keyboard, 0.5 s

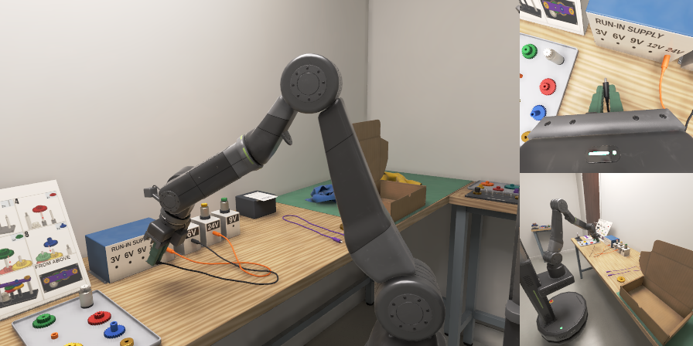R -276 394 908, -47 86 20, 40 1 92, 10. Base. Camera 476, -1 20 98, 100 4 0

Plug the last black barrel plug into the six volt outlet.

> a35 f17 w20 i1 e16 j1 x10
